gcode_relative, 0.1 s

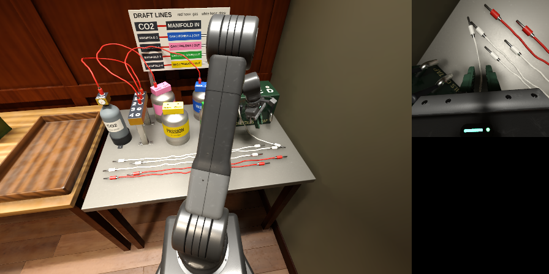R 556 -290 130, -6 -34 -94, -79 59 -16, 21. Base. Head -2 45. Camera -87 -4 697, 71 -3 -71, -4 -100 0

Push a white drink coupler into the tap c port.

G91 G1 X-3.6 Y-10.6 Z-10.8 A-1.0 B2.7 C2.6 S20.6
